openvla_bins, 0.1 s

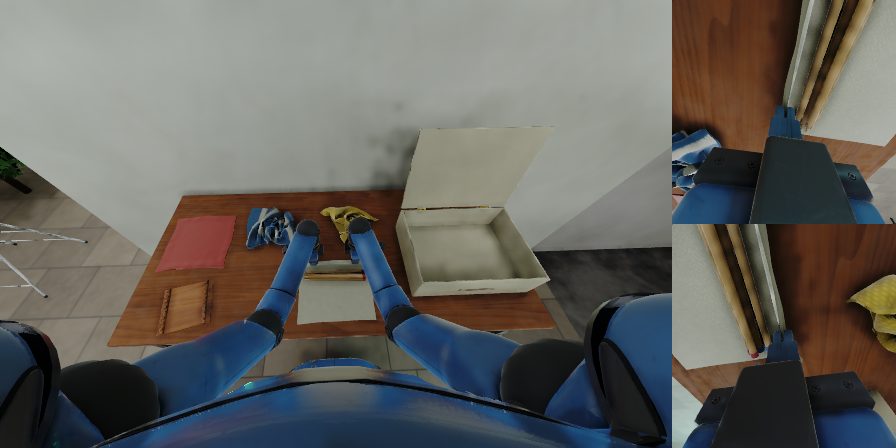R 79 149 920, 0 60 80, -4 -80 60, 2. L -92 155 917, 0 60 80, 4 80 -60, 2. Base. Camera 874, 0 -60 -80

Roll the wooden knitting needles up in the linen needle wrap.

128 130 124 132 128 128 10 128 130 123 131 128 128 11 128 128 128
